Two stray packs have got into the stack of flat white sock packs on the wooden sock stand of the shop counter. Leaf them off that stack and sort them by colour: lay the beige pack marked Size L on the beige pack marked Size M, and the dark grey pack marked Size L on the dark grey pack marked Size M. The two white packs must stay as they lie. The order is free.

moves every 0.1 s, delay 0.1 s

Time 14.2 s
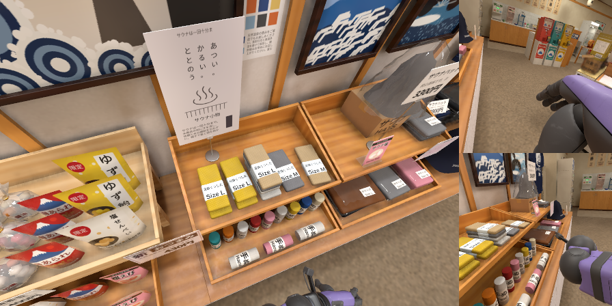C556 R591704258532587537594477475093t515490622i521603619m504605623r487605619l472601598e519649177

hold
R499495502502499502500
R498487506504497506500
R497476510505494510500
R496466514506491512500
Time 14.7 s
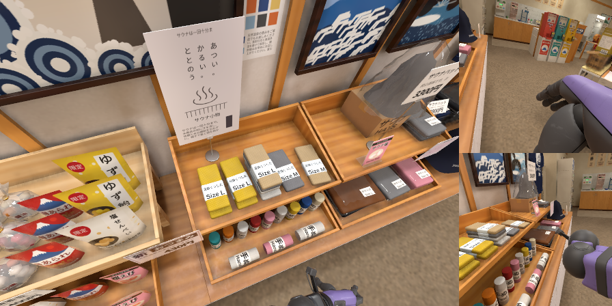C556 R590700260525588541596483477093t515490622i521603619m504605623r487605619l472601598e519649176

R495460517506487511500
R495458519504485509500
R495457519502483506500
R494457520501481502500
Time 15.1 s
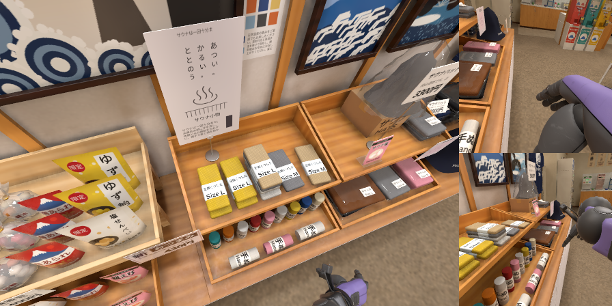C556 R588683268503587550600499496093t515490622i521603619m504605623r487605619l472602598e516649174

R493462518500481498500
R493465518499482495500
R492469518499483492500
R491474520499484491500
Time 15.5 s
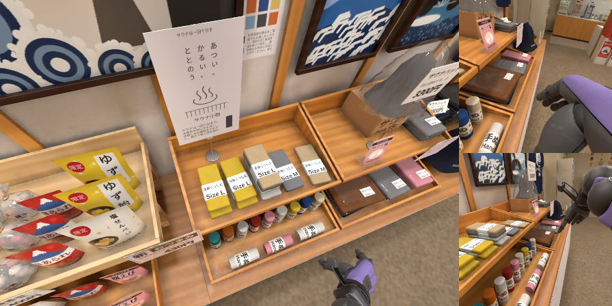C556 R584666275493588548597495524093t515490622i521603619m504605623r487605619l472602598e516649178

R490479520498484491500
R489480521498484490500
R488483521499485489500
R487485522499485489500
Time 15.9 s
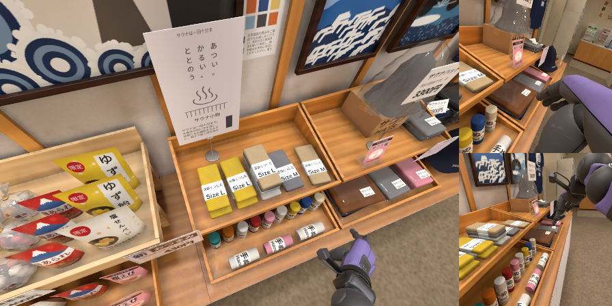C556 R580657284496590544587482546093t515490622i521603619m504605623r487605619l472602598e518650181

R487486523499485489500
R487487524499485489500
R486488523499485489500
R486487524499486489500
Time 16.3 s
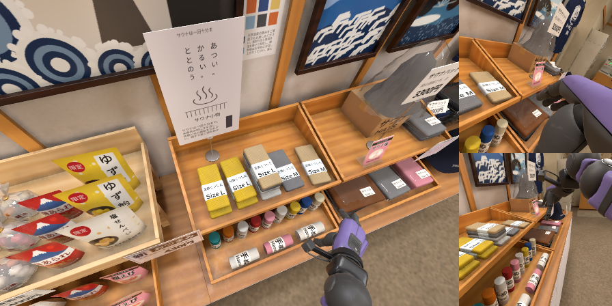C556 R575651294502591541570469565093t515490622i521603619m504605623r487605619l472602598e520650185

R486488524499486489500
R486487524499485488500
R487488523498485488500
R486487524497486489500
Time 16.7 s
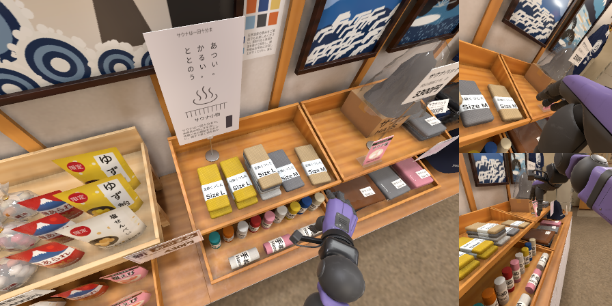C556 R569646304509591541547460579093t515490622i521603619m504605623r487605619l472602598e523650191

R486487524496486489500
R486487524496486489500
R487488523495486489500
R487489522495487489500
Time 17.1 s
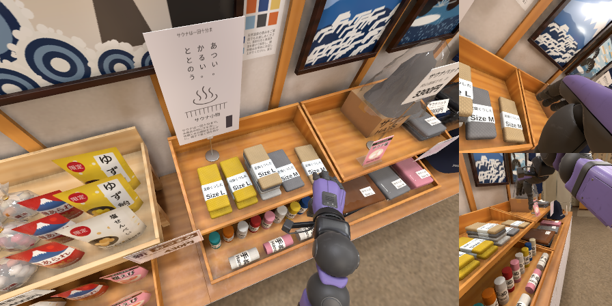C556 R563640314517591538523459589093t515490622i521603619m504605623r487605619l472602598e527648201

R489490519495489491500
R490492516496491492500
R494495511497494495500
hold
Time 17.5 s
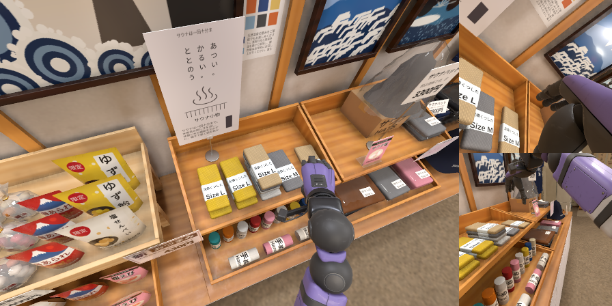C556 R559636322524591534503464593093t515490622i521603619m504605623r487605619l472602598e531646211

R500499501500500500500
R500501499
hold
hold
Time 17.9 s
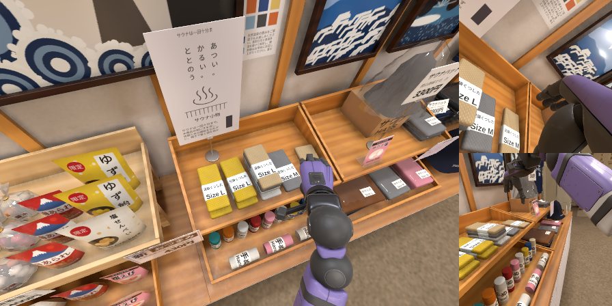C556 R559636322524591534502465593093t515490622i521603619m504605623r487605619l472602598e531645212

Ri501500500r500493502l500498501
Ri502500500m501500500r500464501l501481507
Ri502500500m502500500r501442485l504457503
Rm502500500r503439464l509440482
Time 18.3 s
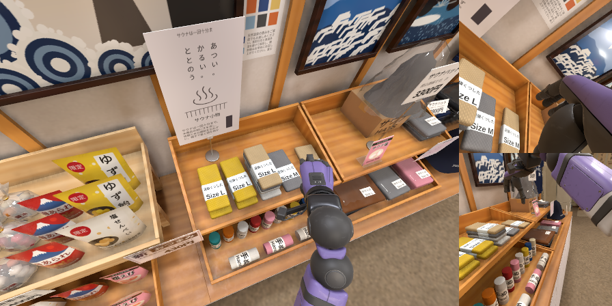C556 R559636322524591534502464593093t515490622i523603619m504605623r487583623l472590603e531645212

Rr504462462l509452467
Rr503484472
Rl503493484
hold
